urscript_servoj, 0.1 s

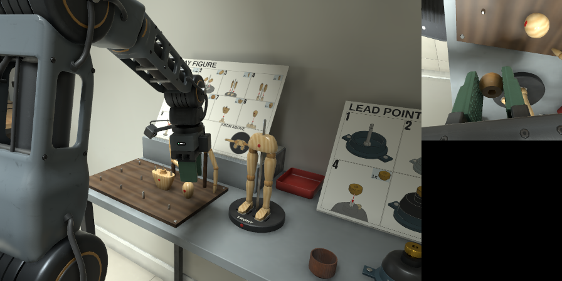R joints -19 5 116 -5 59 84, 419 110 103, 4 -7 -100, 88 48 0, 27. Torso joints 328. Base. Camera -28 -338 387, 72 63 -31, 67 -75 3
servoj([-0.3384, 0.0883, 2.0164, -0.0955, 1.0238, 1.4630])
rq_move(183)
set_torso([0.328])
set_base([0.000, 0.000, 0.0000])

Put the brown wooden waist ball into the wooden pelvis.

servoj([-0.2579, 0.0668, 1.9174, -0.0903, 1.1269, 1.2314])
rq_move(255)
set_base([0.000, 0.000, -0.0001])
